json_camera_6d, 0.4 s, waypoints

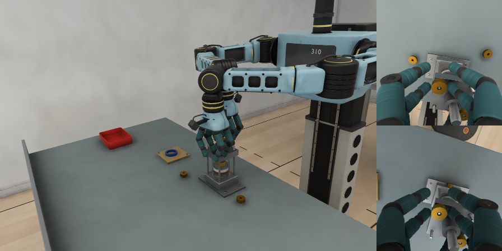R 122 37 933, 6 93 37, 75 20 -63, 25, tips 19 -21 131, 19 21 131, -19 21 131, -19 -21 131. L 79 80 833, 7 93 37, -67 -23 71, 26, tips 19 21 131, 19 -21 131, -19 -21 131, -19 21 132. Base. Camera 530, -6 -93 -37
{"right": {"position": [0.122, 0.037, 0.933], "rotation": [0.659, -0.315, 0.683, 0.750, 0.199, -0.631], "gripper": 0.025, "thumb": [0.019, -0.021, 0.131], "index": [0.019, 0.021, 0.131], "middle": [-0.019, 0.021, 0.131], "ring": [-0.019, -0.021, 0.131]}, "left": {"position": [0.079, 0.080, 0.833], "rotation": [-0.740, 0.293, -0.606, -0.670, -0.233, 0.705], "gripper": 0.026, "thumb": [0.019, 0.021, 0.131], "index": [0.019, -0.021, 0.131], "middle": [-0.019, -0.021, 0.131], "ring": [-0.019, 0.021, 0.132]}, "base": [0.000, 0.000, 0.000]}

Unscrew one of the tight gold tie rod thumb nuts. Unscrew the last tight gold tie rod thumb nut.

{"right": {"position": [0.120, 0.036, 0.936], "rotation": [0.531, -0.343, 0.775, 0.845, 0.148, -0.513], "gripper": 0.016, "thumb": [0.019, -0.016, 0.131], "index": [0.019, 0.015, 0.130], "middle": [-0.019, 0.015, 0.130], "ring": [-0.019, -0.016, 0.131]}, "left": {"position": [0.081, 0.081, 0.831], "rotation": [-0.614, 0.326, -0.719, -0.787, -0.179, 0.590], "gripper": 0.017, "thumb": [0.019, 0.017, 0.130], "index": [0.019, -0.016, 0.130], "middle": [-0.019, -0.017, 0.130], "ring": [-0.019, 0.015, 0.130]}, "base": [0.000, 0.000, 0.000]}
